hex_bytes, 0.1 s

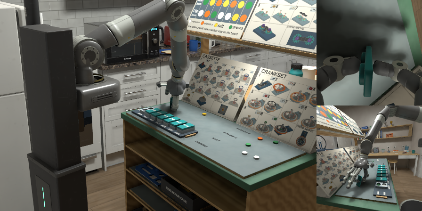R 81 662 1997, -8 90 42, -4 -43 90, 16, tips 0 -24 161, 30 95 176, 0 15 158, -30 95 176. Base. Camera 702, 0 32 95, 100 0 0

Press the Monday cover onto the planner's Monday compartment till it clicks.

7F88097E7800800800B548007D880A80081C7FF80084080D8008447D8800800800
